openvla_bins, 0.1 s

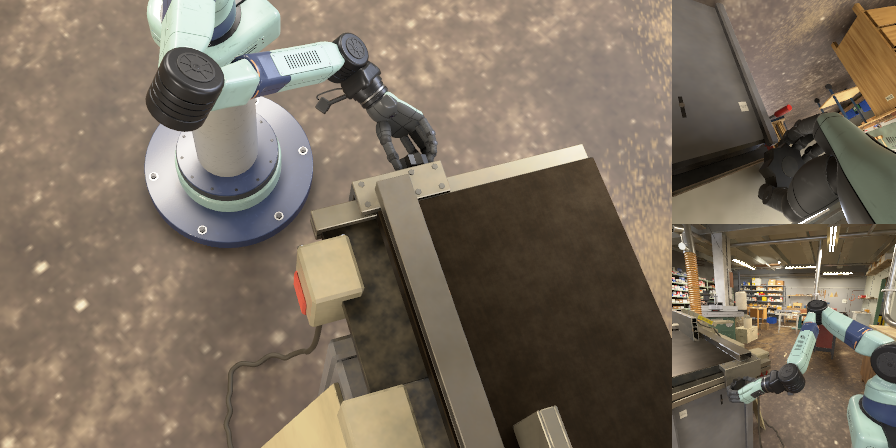R 139 -113 1645, 29 90 -33, 68 5 73, 49, tips 23 20 124, 22 83 126, 3 84 126, -13 75 122, -28 76 109. Camera 2295, 6 -37 -93

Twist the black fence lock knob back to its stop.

128 127 128 128 128 128 117 126 119 130 129 134 128 128 131 128 128 130 128 128 129 128
